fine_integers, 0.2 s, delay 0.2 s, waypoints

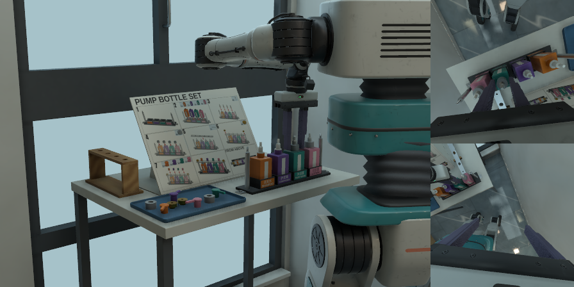R 315 -199 421, 0 0 -100, 0 -100 0, 128. L 441 122 111, 0 1 -100, -32 95 1, 39. Base. Camera -1168 563 465, 97 -12 -21, -12 -99 0
31526,-19860,42067,-31411,12,-4,12800,44113,12185,11104,-5163,30945,214,3898,0,0,0

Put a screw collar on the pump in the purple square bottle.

31532,-19890,42086,-31411,12,-3,12800,44121,12181,11612,-5154,30947,215,3898,40,-9,-3
